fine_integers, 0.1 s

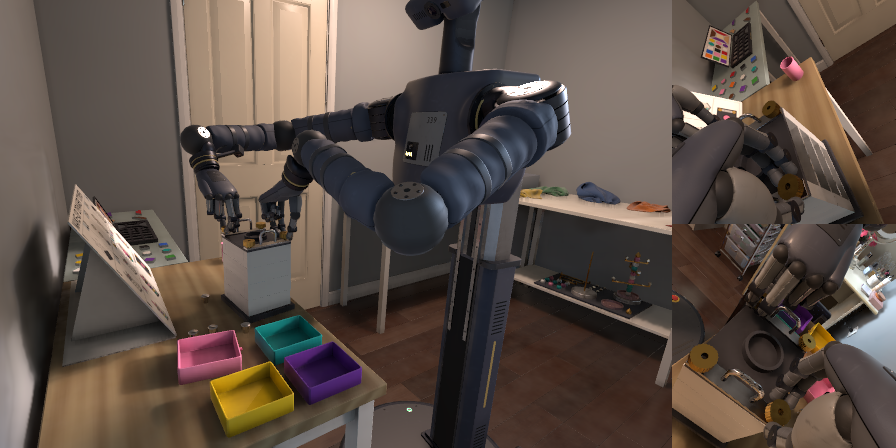R 521 -197 193, 0 0 -100, -32 95 0, 18, tips 15 30 124, 23 63 125, 6 63 124, -10 41 57, -22 42 52. L 405 -105 193, 1 1 -100, -33 94 1, 18, tips 15 -31 124, 23 -65 125, 6 -63 125, -10 -40 59, -21 -40 54. Base. Camera 649 680 437, -41 -87 -26, -91 42 3
52059,-19718,19338,5175,-30986,51,1785,1508,3012,12425,2337,6277,12494,608,6318,12411,-956,4098,5713,-2179,4177,5188,40508,-10468,19300,-5219,30903,134,1805,1546,-3073,12410,2324,-6478,12494,563,-6277,12451,-998,-4044,5903,-2139,-3985,5364,0,0,0

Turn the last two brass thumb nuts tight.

52097,-19674,19327,-1841,-31347,29,298,1571,4100,12134,2266,5907,12397,601,6060,12322,-1065,4188,5624,-2157,4206,5130,40463,-10585,19285,1813,31359,108,322,1600,-3994,12195,2289,-6070,12362,560,-5776,12341,-1004,-4111,5732,-2117,-4047,5230,7,-2,-1
